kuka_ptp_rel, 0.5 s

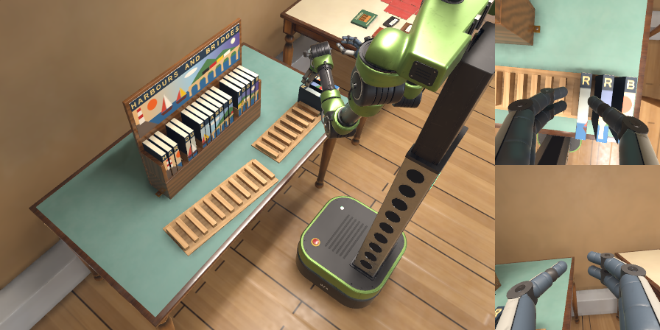R joints 56 -4 90 90 -96 -5, 499 -444 234, 100 0 0, 0 -100 -1, 29, tips 0 -24 146, 12 23 147, -12 22 147. L joints -44 20 87 17 -73 127, 504 -184 178, 26 8 -96, 0 -100 -8, 29, tips 0 24 145, 12 -23 146, -12 -23 146. Torso joints 717. Base. Camera -185 1123 1480, 37 -46 -80, -78 -63 0

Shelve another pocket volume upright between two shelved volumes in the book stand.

R: PTP_REL {A1 0.16, A2 0.49, A3 -0.83, A4 0.05, A5 -0.16, A6 -0.16}
R: GRIP(29.3)
L: PTP_REL {A1 -0.24, A2 0.43, A3 -0.75, A4 -0.22, A5 0.22, A6 0.15}
L: GRIP(29.7)
SET_base({forward 2.9, left -14.8, turn_left 0.01})
